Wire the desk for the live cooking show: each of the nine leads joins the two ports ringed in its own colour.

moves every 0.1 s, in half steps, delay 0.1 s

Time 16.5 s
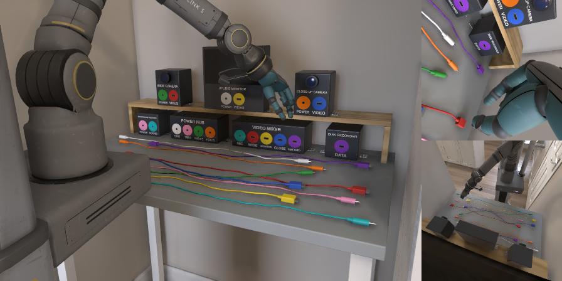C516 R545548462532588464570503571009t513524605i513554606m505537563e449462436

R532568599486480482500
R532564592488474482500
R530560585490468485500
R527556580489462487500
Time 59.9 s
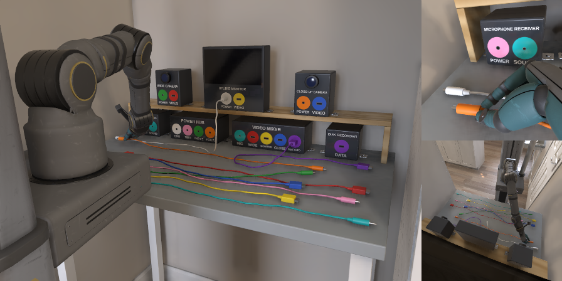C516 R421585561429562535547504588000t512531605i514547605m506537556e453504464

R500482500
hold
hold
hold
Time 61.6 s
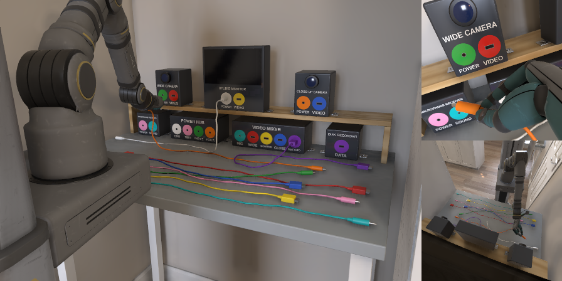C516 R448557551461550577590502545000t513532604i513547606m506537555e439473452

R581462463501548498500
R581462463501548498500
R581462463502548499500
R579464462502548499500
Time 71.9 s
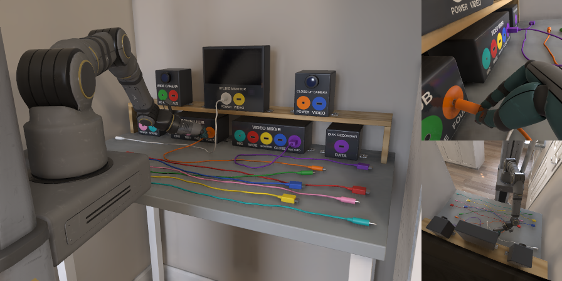C516 R491582546539560569587500451000t512531605i513546606m505537556e440505467

R507492512t502509497i502491497
R509494519t502510497i502490497
R511498526t503510497i502489496m500501498
R511498528i502488496
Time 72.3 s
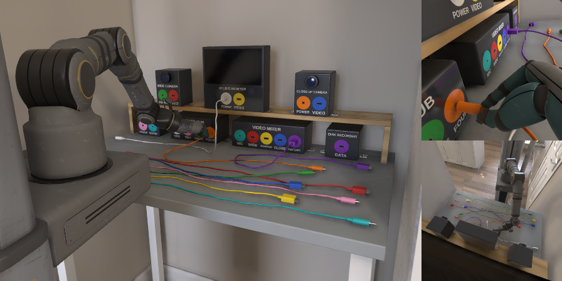C516 R492581546540560569587499450000t510533605i513548607m505537556e441506467

hold
R506500516
R504500507
R501500502
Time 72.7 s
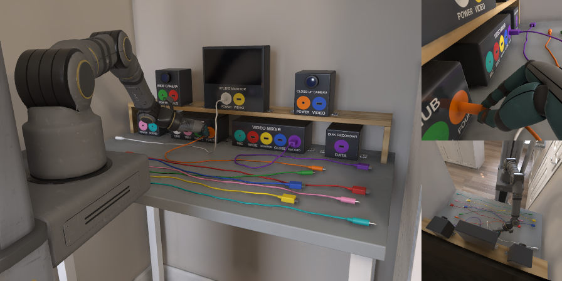C516 R492581548540560569587499450000t510533604i513548607m505538555e441506467

R500500500
R500500500
hold
Rt502510497
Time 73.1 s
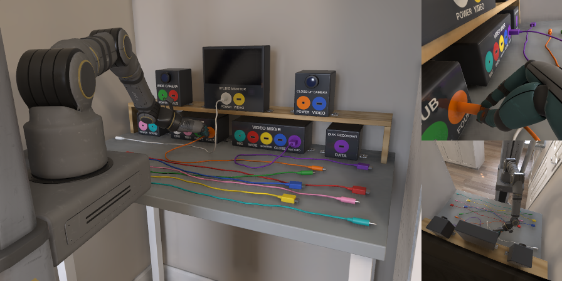C516 R492581547540560569587499451000t511532605i513547606m505538554e441505467

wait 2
R500498500t501505498i501494498
R499498498t501500500i500501500
R499496498t500499500
R496492493t500499500i500501500
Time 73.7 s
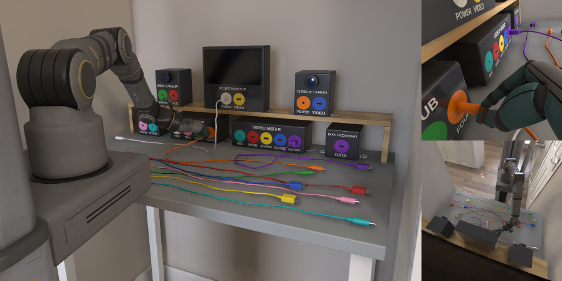C516 R492581547540560569587500451000t511531605i513549607m505538554e440505467

R491472481t500498500i500502500e484460491
R483448466t500497500i500503500
R478424459500494500500t500492500i499508499m500499502
R476408460500484500500t501494500i499506499m500499504
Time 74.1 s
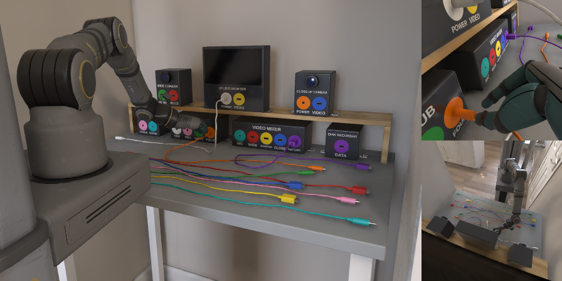C516 R489574543539560570588500452005t511528605i513552606m505537555e437495465

R478396467499472502500m500500504
R478390473499462502500i500501500m500500503
R479394479498456501500m500501503
R477402485498454501500m500500502
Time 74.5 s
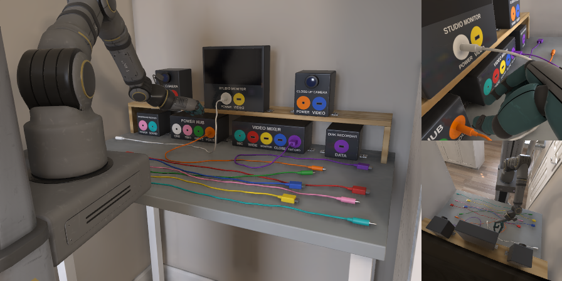C516 R485558539527560575594500466010t512524605i513556606m505537559e436480457

R471422492498454501500m500500502
R466440497499454502500
R457466505499452502500m500500502
R450484509499452502500
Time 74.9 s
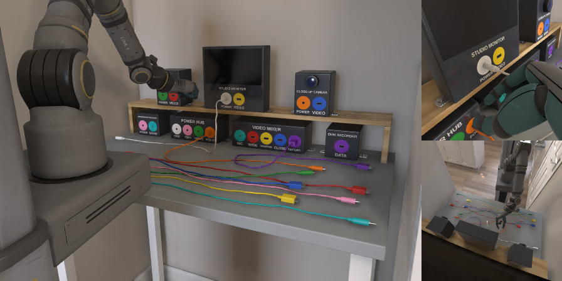C516 R479546537506561579600500493010t512524605i513556606m505537561e436467446

R444504513498452501500
R439516516498452501500
R437524517498452501500
R436526519499452502500
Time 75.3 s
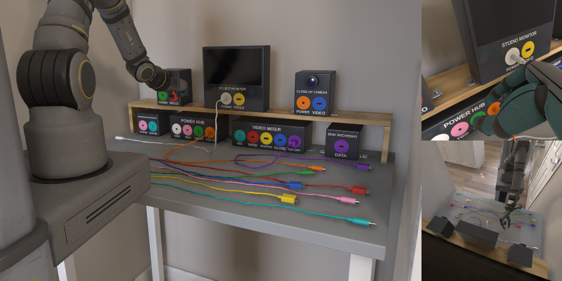C516 R469546539484562577598501520010t512524605i513556606m505537562e439464442

R436526519499452502500
R436526519499452502500
R438526522499452502500
R438526522499450502500
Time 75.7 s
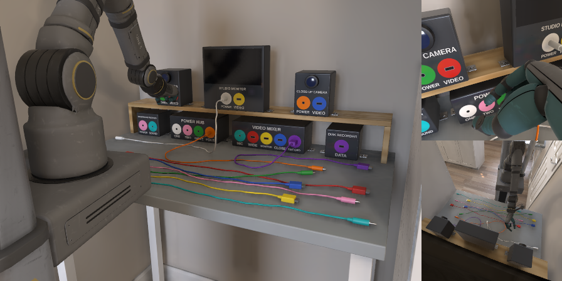C516 R456551543461562568587502549010t512524605i513556606m505537562e447467444

R438530522499450502500
R436534519499450502500
R437538517499452502500
R439544516499452502500
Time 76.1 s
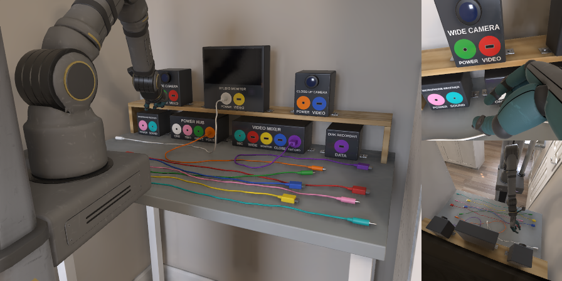C516 R445557546443562554570503571010t512524605i513556606m505537562e456473447

R440554514499452502500
R442558513499452502500
R453550512499460502500
R466538509500470500500
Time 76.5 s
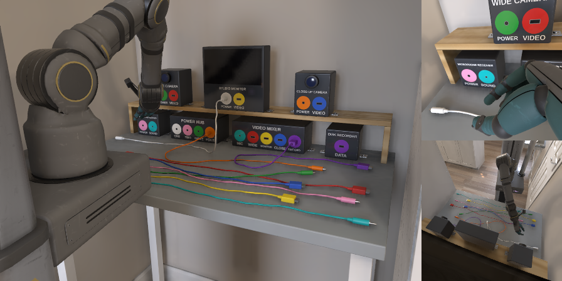C516 R434566547430562536549504587010t512524605i513556606m505537562e469486450

R480524505502482501500
R489514503502488501500
hold
hold
